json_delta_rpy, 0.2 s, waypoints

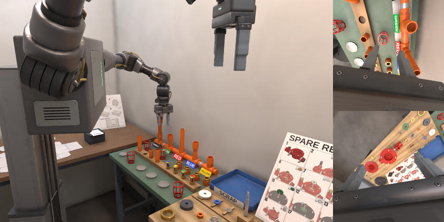R 460 -344 642, 0 0 -100, 0 100 0, 110. L 424 577 215, 1 0 -100, 99 17 1, 42. Base. Camera 268 -837 668, 12 96 -25, 99 -12 1

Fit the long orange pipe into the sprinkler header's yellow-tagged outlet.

{"right": {"position": {"x": 0.5, "y": -0.9, "z": -0.4}}, "left": {"position": {"x": -45.5, "y": 17.4, "z": -16.4}, "rotation": {"roll": -0.1, "pitch": 0.2, "yaw": 2.5}}}
